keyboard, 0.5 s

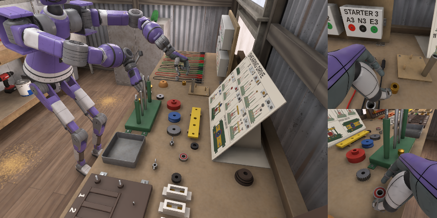R -88 504 895, 57 82 0, 0 0 -100, 26, tips 15 19 124, 15 75 125, 7 43 75, -10 40 66. L 114 471 1036, 10 82 -57, -98 0 -17, 19, tips 15 -23 124, 16 -70 125, 6 -44 74, -10 -40 66. Base. Camera 529, 0 58 82, 100 0 0

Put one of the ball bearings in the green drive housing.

R> d1 f11 x26 thumb 4 36 -11 index 5 -34 -11 middle 0 0 -3 ring 0 0 -3
